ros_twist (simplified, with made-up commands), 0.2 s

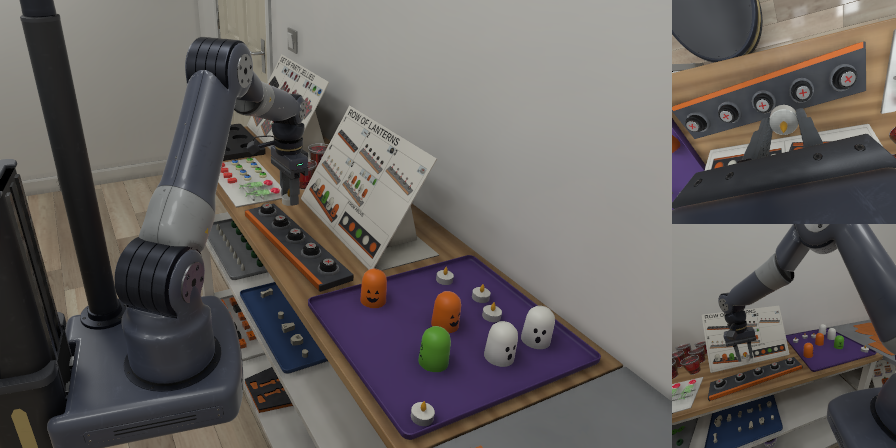R 365 444 116, 0 -1 -100, -25 97 -1, 37. Base. Camera 108 -792 738, 26 84 -48, 96 -28 2

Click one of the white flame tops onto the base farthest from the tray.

twist: {linear: {x: -0.076, y: 0.210, z: -0.030}, angular: {x: 0.01, y: 0.00, z: 0.03}}
gripper: {position: 0.028}
cmd_vel: {linear: {x: 0.000, y: 0.000}, angular: {z: 0.00}}
